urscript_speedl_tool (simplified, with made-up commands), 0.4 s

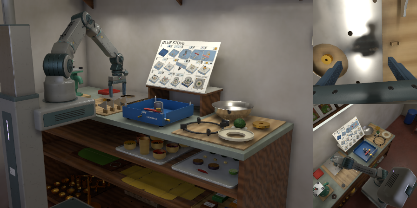R -247 449 2153, 0 100 -1, -65 -1 -76, 101. Base. Camera 508, 0 23 97, 100 0 0

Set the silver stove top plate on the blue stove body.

speedl(in_tool([-0.001, 0.000, 0.044, 0.00, 0.00, 0.00]), a=5)
rq_move(22)
set_base([0.000, 0.000, 0.000])
